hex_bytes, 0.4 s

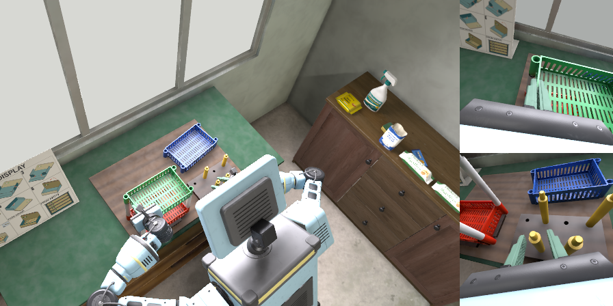R 213 1641 843, -66 64 39, 51 0 86, 42. L -131 1509 640, -53 55 64, 77 0 64, 2. Base. Camera 2545, 14 84 52, 99 -16 0

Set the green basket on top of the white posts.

8008008008008008009D176C7FD8608147FC81DFFF800800800
